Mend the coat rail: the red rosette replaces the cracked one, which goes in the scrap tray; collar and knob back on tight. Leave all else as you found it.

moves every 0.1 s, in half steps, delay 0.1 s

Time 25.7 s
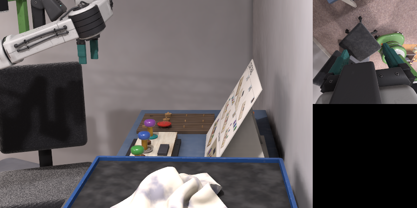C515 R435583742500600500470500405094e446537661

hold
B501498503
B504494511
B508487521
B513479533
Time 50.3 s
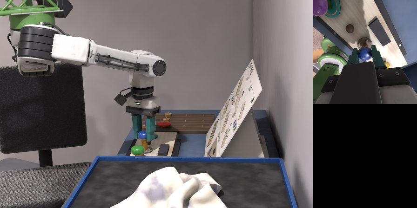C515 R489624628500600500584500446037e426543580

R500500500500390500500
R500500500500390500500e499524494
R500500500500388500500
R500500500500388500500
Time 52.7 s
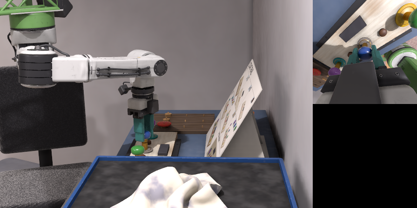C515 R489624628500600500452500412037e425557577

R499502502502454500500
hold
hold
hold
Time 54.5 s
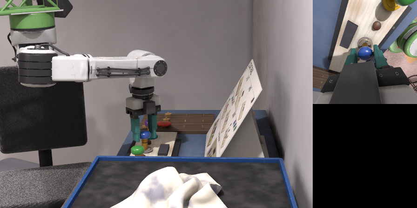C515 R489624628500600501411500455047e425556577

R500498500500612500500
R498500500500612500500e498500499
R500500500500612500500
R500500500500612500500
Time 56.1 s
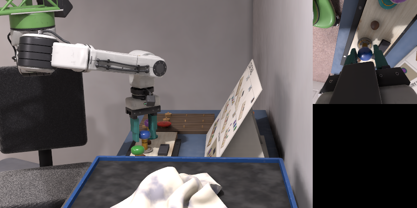C515 R489624628500600500593500537047e425547578

R500500500500612500500e500490502
R500500500500612500500
R500500500500588500500
R500498500500544500500
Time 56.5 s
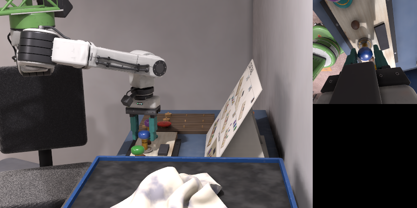C515 R489624628500600500591500459047e426544579

hold
hold
R500500500500500500460
R500500500500500500460
R500500500500500500460
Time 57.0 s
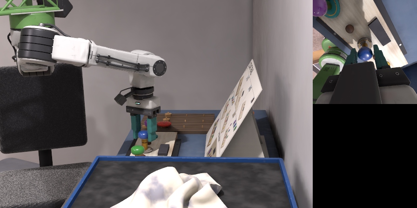C515 R489624628500600500581500442046e426543579

hold
R498500500500500500461
hold
R500500500500476500500
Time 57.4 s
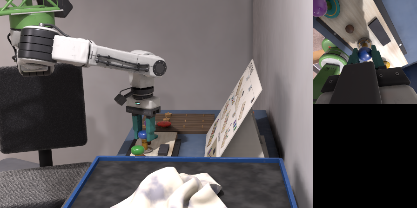C515 R489624628500600500581500442036e426543579

R500500500500432500500
R500500500500400500500
R500500500500390500500
R500500500500390500500
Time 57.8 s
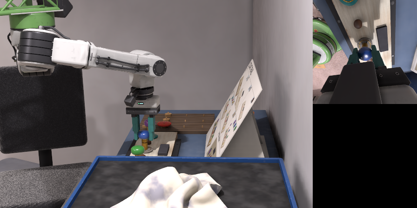C515 R489624628500600500599500489036e426545579

R500500500500388500500
R500500500500388500500e499522496
R500500500500388500500
R500500500500388500500
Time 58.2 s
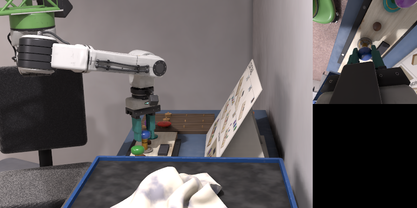C515 R489624628500600500577500563036e425548578

R500500500500388500500
R500500500500388500500
R500500500500388500500
R500500500500388500500
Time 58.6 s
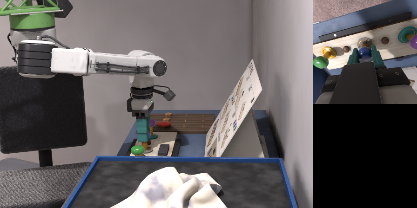C515 R489624628500600500508500600036e425551578

R500500502500388500500
R500500502500388500500
R500500502500388500500
R500500502500388500500
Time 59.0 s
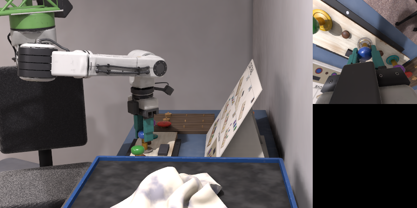C515 R489624628500600500434500575036e425553577

R500500502500388500500
R500500502500388500500
R500500502500388500500
R500500502500388500500
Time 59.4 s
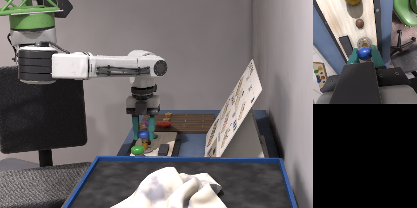C515 R489624628500600500400500504036e425555577

R500500502500388500500
R500500502500386500500
R499500502502386500500
R499500502502388500500e500516500
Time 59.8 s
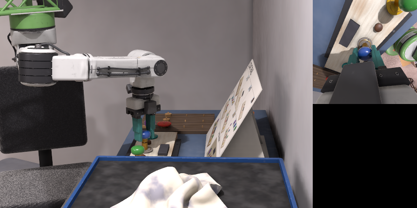C515 R489624628500600500428500430036e425556577

R499500502500388500500
R499500502500412500500
R499500502502454500500
hold
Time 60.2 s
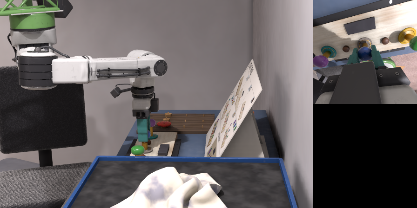C515 R489624628500600500488500401036e425558577

hold
hold
R498500500500500500511
hold
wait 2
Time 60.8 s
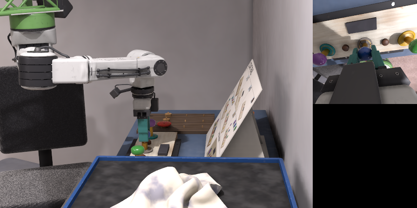C515 R489624628500600500491500400038e425558577

R500500500
hold
R500500500500526500500
R500500500500568500500
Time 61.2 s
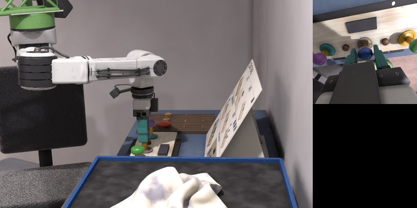C515 R489624628500600500489500401047e425558577

R500500500500600500500
R500500500500610500500
R500500500502612500500
R500498500502612500500
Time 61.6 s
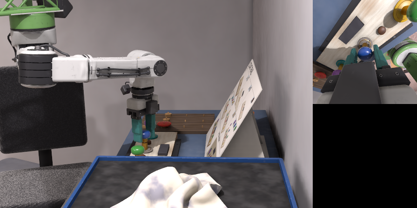C515 R489624628500600500428500431047e425557577

R500498500500612500500
R500500500500612500500e502496501
R500500500500612500500
R498500500500612500500
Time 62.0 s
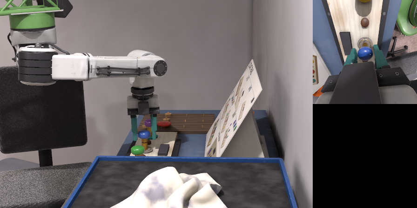C515 R489624628500600500400500504047e425555577

R500498500500610500500
R500498500500610500500
R500500500500612500500
R500500500500612500500
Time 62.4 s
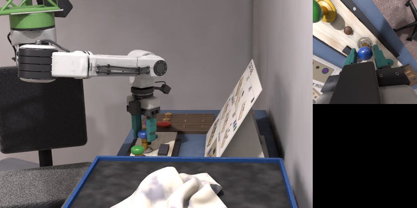C515 R489624628500600500433500575047e425554577

R500500500500612500500
R500498500500612500500
R500500500500612500500e500492502
R500500500500612500500
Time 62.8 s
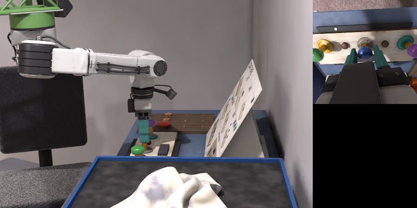C515 R489624628500600500508500600047e425551578

R500500500500612500500
R498498500500612500500
R498500500500612500500e500492502
R500498500500612500500
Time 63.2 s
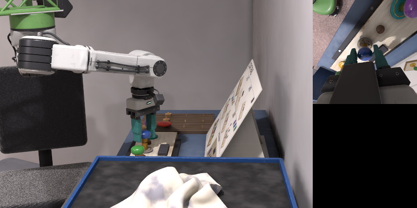C515 R489624628500600500578500563047e425549578

R500500500500612500500
R500500500500612500500
R500500500500612500500
R500498500500612500500
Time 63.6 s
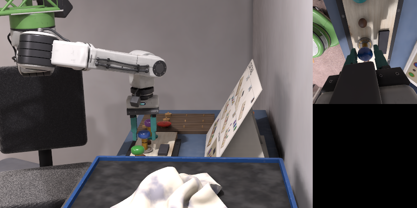C515 R489624628500600500599500487047e425546579

R500498500500586500500
R500500500500544500500
hold
hold
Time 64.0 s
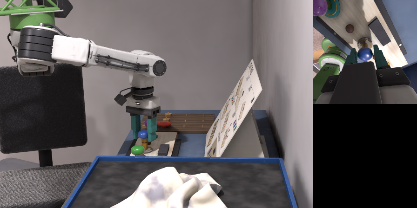C515 R489624628500600500581500442047e426543579

R500498500500500500460
R500498500500500500460
R500500500500500500460
hold
R498500500500500500460
R500498500500500500490
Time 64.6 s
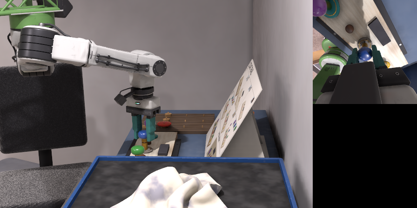C515 R489624628500600500581500441037e426543580

R500498500500500500490
R500500500500500500490
R500500500500476500500
R500498500500432500500
R500500500500400500500e499522494
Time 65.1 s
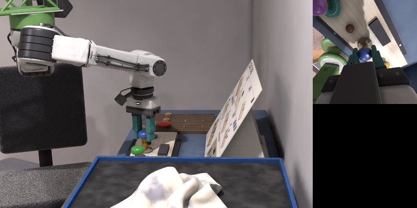C515 R489624628500600500584500446036e426543579

R500500500500390500500
R500500500500388500500
R500500500500388500500
R500500500500388500500
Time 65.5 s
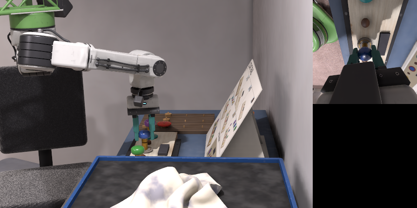C515 R489624628500600500598500518036e425547578

R500500500500388500500
R500500500500388500500
R500500500500388500500
R500500500500388500500e500516498
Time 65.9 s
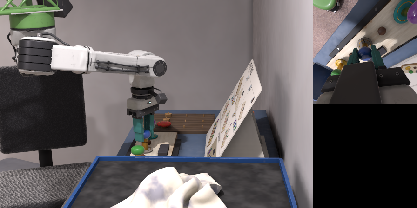C515 R489624628500600500555500584036e425550578

R500500500500388500500
R500500500500388500500
R500500500500388500500
R500500502500388500500
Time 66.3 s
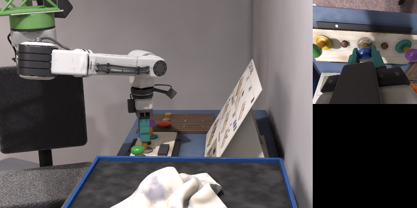C515 R489624628500600500478500597036e425552577

R500500502500388500500
R500500502500388500500
R500500500500388500500
R500500500500388500500
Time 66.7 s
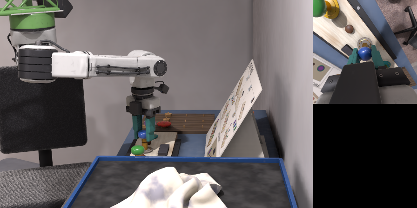C515 R489624628500600500414500551036e425554577

R500500502500388500500
R500500502500388500500
R500500502500388500500
R500500502500388500500
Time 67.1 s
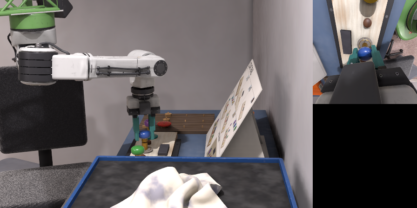C515 R489624628500600500403500474036e425556577

R500500502502388500500
R500500500502388500500
R500500500500388500500
R498500500500412500500
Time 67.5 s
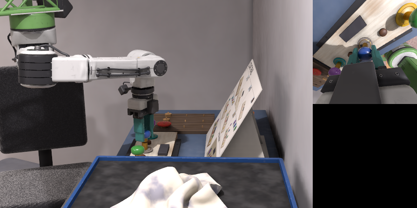C515 R489624628500600500452500412036e425557577

R498500500500454500500
hold
hold
hold
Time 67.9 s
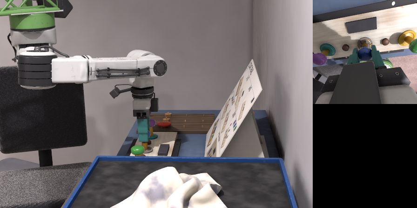C515 R489624628500600500491500400036e425558577

R500498500
R500494500
hold
hold
hold
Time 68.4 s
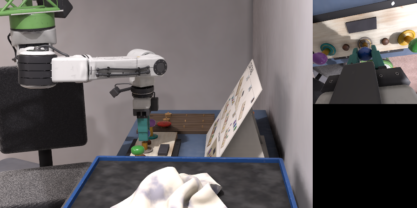C515 R489624628500600500490500400036e425557577

R500482502
R501464504
R507450511
R513448519
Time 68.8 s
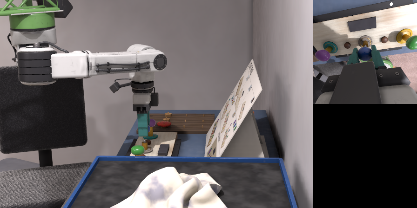C515 R489620629500600500490500400036e425555577

R522458536
R530474554
R544488573500502500500
R551494586
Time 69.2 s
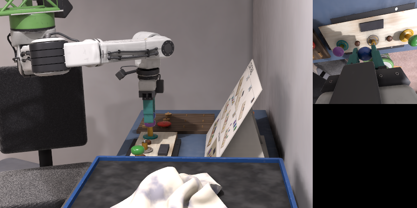C515 R494611638500600500490500400036e432550580

R554498591
R557500593
R557500595
R555498595500502498500
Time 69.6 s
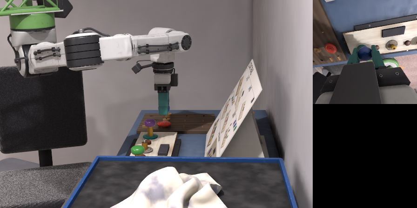C515 R506611657499600500489500401036e453549590

R555498593
R555500593
R555500593502502500500
R555500593
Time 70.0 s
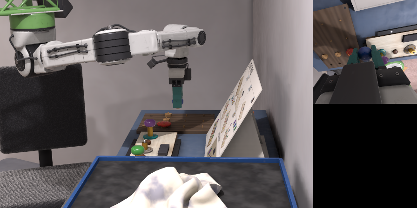C515 R516611674500600500488499401036e471549605

R554502589
R550510584
R539528564500502498500
R528550544
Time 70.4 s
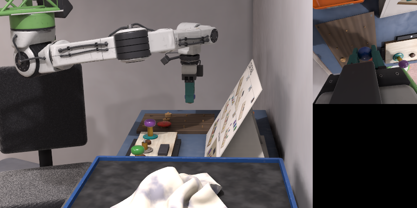C515 R529613694499600500487500401036e483551623

R514570521
R504578509
R500568500
R500550500
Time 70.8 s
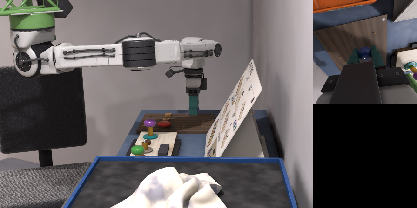C515 R531627699500600500487500401036e487558629

R500534498
R500524500
hold
hold
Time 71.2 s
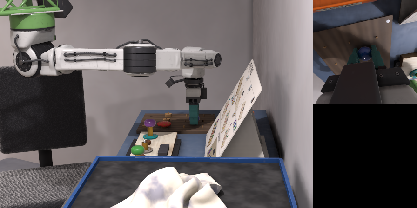C515 R532634699500600500487500401036e488563630

hold
R500500498500500500518
hold
hold
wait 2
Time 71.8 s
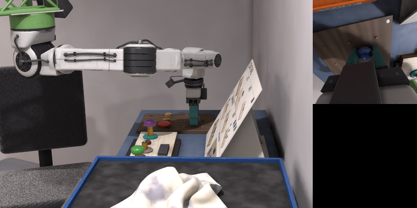C515 R532634698500600500487500401045e488563630

hold
R498490500
R498472500
R500448500
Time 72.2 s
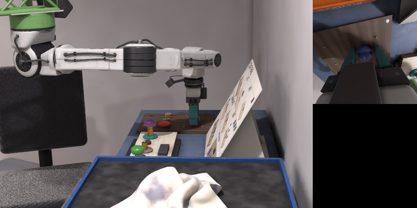C515 R531633698500600500487500401054e488563629

R500426500
R496420493
R489430480
R475450459500500500482
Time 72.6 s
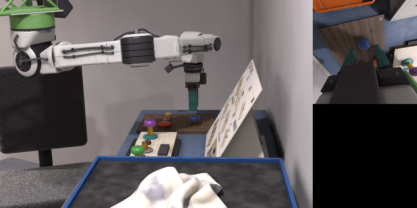C515 R531619697500600500487500401054e487555629

R461474436
R450490418
R445498407
R442500403
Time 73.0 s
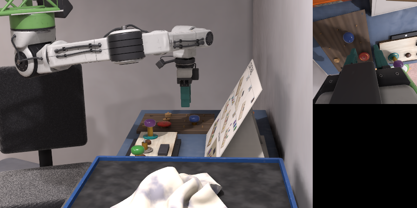C515 R522614684501600500487500401042e479551616

R440500402
R440500404
R442500401
R442500401
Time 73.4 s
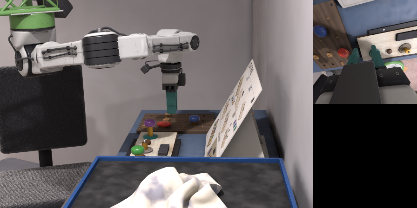C515 R511614666501600500487500401036e464550598

R442500401
R442500403
R442500403
R446508411
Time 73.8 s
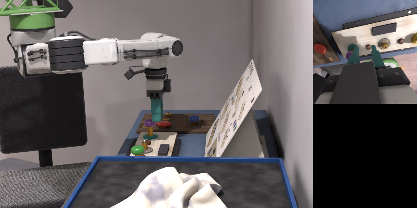C515 R498614643501600500487500401036e443550584

R454520425
R468530448
R482534471
R493528489
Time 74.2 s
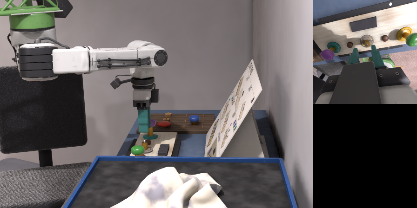C515 R489618629501600500487500401036e426553577

hold
R500502500
hold
hold
R500514500
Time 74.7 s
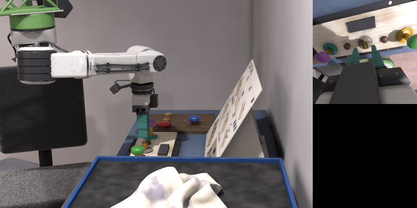C515 R489621629500600500487500401036e424555577

R502528500
R502536500e501530496
R500534498
R500532498
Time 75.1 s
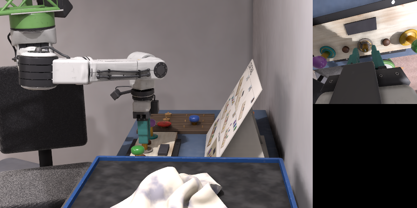C515 R489627628500600500487500401036e425558577

R500526500
R500514502
hold
hold
